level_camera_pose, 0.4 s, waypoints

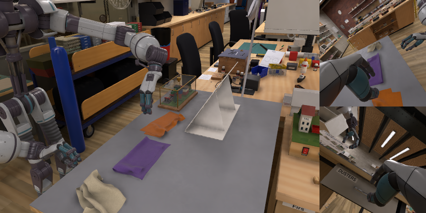R -407 703 890, 77 50 -39, 44 -87 -23, 30, tips 21 33 153, 30 83 154, 6 83 154. L -71 508 1042, 0 100 0, 21 0 98, 42, tips 21 -27 153, 30 -89 155, 6 -89 154. Base. Camera 1506, -1 44 90, 100 3 0
R398676472577550461544413477030t500500500i500500500m500500500 L482627510500600500521500598042t500500500i500500500m500500500 B500500500

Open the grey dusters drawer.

R400677472578549461544413477027t500501500i500499500m500499500
